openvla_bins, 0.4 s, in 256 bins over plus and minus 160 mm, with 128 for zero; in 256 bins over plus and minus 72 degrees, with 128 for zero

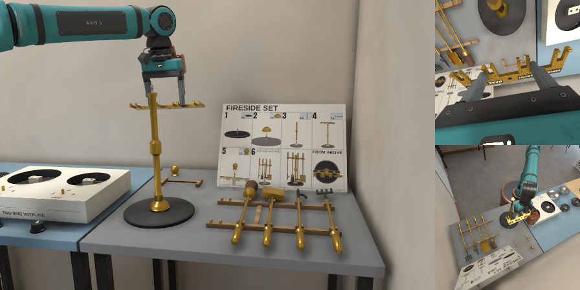R -151 -128 1093, 8 95 29, -98 2 20, 86. Base. Camera 425, -2 -97 -23

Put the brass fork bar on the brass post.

120 86 66 137 126 134 176 128 128 128
